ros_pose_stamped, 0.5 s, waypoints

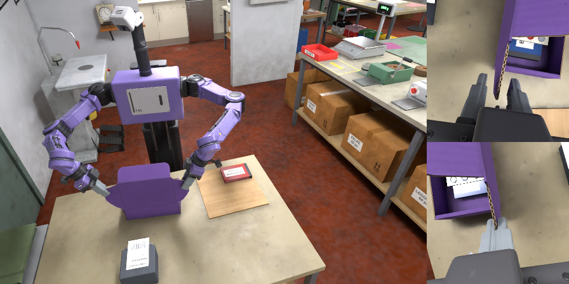R 606 -159 182, 0 50 -87, 100 0 0, 2. L 606 158 183, 0 -50 -86, -100 0 0, 30. Base. Camera 1404 217 962, -80 6 -59, 11 99 -4
right_pose: {position: {x: 0.6064, y: -0.1595, z: 0.1822}, orientation: {x: -0.682, y: -0.685, z: -0.182, w: 0.181}}
right_gripper: {position: 0.0022}
left_pose: {position: {x: 0.6058, y: 0.1583, z: 0.1829}, orientation: {x: 0.684, y: -0.682, z: 0.184, w: 0.184}}
left_gripper: {position: 0.0301}
base: {forward: 0.0000, left: 0.0000, turn_left: 0.000}

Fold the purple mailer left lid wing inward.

right_pose: {position: {x: 0.6059, y: -0.1592, z: 0.1820}, orientation: {x: -0.687, y: -0.679, z: -0.183, w: 0.183}}
right_gripper: {position: 0.0000}
left_pose: {position: {x: 0.6053, y: 0.1583, z: 0.1833}, orientation: {x: 0.687, y: -0.678, z: 0.185, w: 0.182}}
left_gripper: {position: 0.0000}
